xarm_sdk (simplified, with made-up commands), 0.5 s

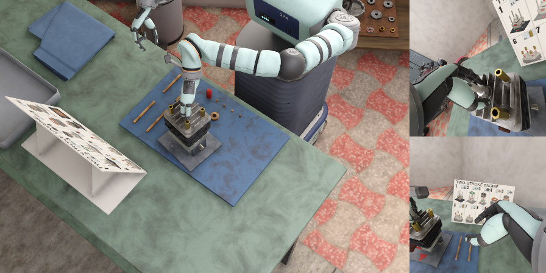R 527 -221 314, 19 59 -79, 95 -31 0, 19, tips 13 17 105, 13 61 106, 5 37 62. L 605 -7 239, 1 0 -100, -83 -56 -1, 32, tips 13 -17 104, 20 -62 105, 5 -62 105. Base. Camera 1277 623 1719, -37 -31 -87, -62 79 -2
right.set_servo_cartesian([527.0, -221.0, 313.6, 179.7, -38.2, 72.2])
right.set_gripper_position(203)
right.move_thumb(12.9, 17.2, 104.6)
right.move_index(12.8, 61.4, 105.7)
right.move_middle(5.2, 36.7, 62.2)
left.set_servo_cartesian([604.9, -6.9, 238.8, -179.5, -0.2, -56.0])
left.set_gripper_position(337)
left.move_thumb(12.5, -17.2, 104.1)
left.move_index(19.8, -61.9, 105.2)
left.move_middle(5.3, -61.7, 104.7)
base.move(0.0, 0.0, 0.0)

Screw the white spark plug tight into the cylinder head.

right.set_servo_cartesian([527.0, -221.0, 313.7, 179.7, -38.2, 72.2])
right.set_gripper_position(206)
right.move_thumb(13.3, 18.1, 104.6)
right.move_index(12.9, 60.7, 105.6)
right.move_middle(5.0, 36.9, 61.9)
left.set_servo_cartesian([604.8, -7.4, 238.8, -179.6, -0.1, -56.2])
left.set_gripper_position(127)
left.move_thumb(12.5, -29.3, 104.1)
left.move_index(19.8, -49.7, 105.2)
left.move_middle(5.3, -50.6, 104.7)
